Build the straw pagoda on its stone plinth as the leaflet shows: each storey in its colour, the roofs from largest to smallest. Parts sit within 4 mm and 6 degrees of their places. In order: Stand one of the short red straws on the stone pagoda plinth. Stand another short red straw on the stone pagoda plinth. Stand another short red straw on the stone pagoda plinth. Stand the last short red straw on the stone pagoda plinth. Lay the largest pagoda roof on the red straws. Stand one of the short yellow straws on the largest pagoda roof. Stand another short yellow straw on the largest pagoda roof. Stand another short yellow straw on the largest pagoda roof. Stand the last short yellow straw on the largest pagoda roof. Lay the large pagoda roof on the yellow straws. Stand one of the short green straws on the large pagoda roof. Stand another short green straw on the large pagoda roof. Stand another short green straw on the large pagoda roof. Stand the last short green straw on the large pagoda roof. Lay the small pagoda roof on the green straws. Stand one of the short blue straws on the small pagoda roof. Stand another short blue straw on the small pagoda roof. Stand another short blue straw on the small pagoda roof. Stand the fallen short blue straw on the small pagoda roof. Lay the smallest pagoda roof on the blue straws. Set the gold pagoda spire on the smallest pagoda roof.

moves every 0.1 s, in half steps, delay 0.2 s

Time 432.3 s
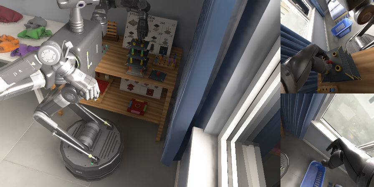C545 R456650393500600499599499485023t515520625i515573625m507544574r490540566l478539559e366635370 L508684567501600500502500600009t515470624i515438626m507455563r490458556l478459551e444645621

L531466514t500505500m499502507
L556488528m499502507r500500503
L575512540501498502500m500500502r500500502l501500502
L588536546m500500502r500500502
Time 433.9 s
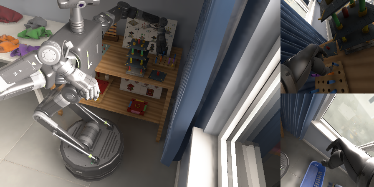C545 R456650393500600499599499485023t515520625i515573625m507544574r490540566l478539559e366635370 L546723589499600500500500600022t515479624i515427626m506457574r490460566l478461560e477655615

hold
hold
L501498497
L501502497t500497500i500504500
L501518497t500495500i500507500
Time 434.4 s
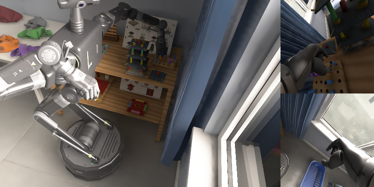C545 R456650393500600499599499485023t515520625i515573625m507544574r490540566l478539559e366635370 L546726589500600500500500600022t515479624i515427626m506457574r490460566l478461560e478657615

L502534499
L502534499t500496500i500507499
L502524499t500496500i500507500
L499512498t500496500i500506500
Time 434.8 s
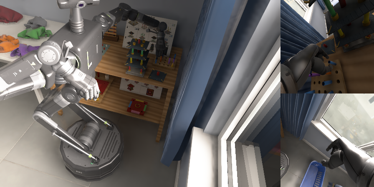C545 R456650393500600499599499485023t515520625i515573625m507544574r490540566l478539559e366635370 L546731589500600500500500600015t515475624i515433626m506457574r490460566l478461560e478658614

Lt499496500i500505500
Lt500496500i501507500
Lt500496500
Lt500495500i501506500
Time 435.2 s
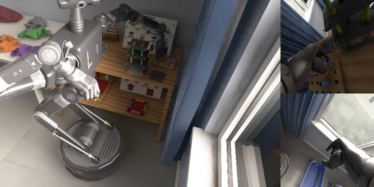C545 R456650393500600499599500485023t515520625i515573625m507544574r490540566l478539559e366635370 L546733589500600500500500600007t515470624i516440626m506457574r490460566l478461560e479659614

Lt500499500
L502496499t500496499i501507498m500500499r500500499l501500499
L502480499t501495498i501507497m500500497r500500497l501500497
L502460499t501491498i501508498
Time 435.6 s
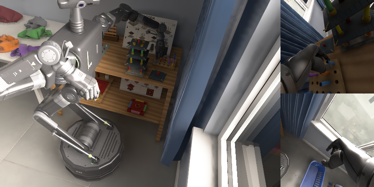C545 R456650393500600499599499485023t515520625i515573625m507544574r490540566l478539559e366635370 L546733589500600500500500600003t515468625i516445627m506457574r490460566l478461560e479659614

L502436499i501507498m500500497r500500497l500500497
L502418499m500500497r500500497
L501406497i501508497m500500497l500499498
L501406497i501506498m500500497r500499498
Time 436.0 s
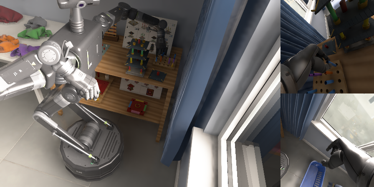C545 R456650393500600499599500485023t515520625i515573625m507544574r490540566l478539559e366635370 L546723589500600500500500600002t515468625i516446626m506456571r490460562l479461556e477657615

L501404497m500500497l500499498
L499406498m500499498r500499499
L496404495m500499498r499499498l500499499
L490408491t502489497l500499499
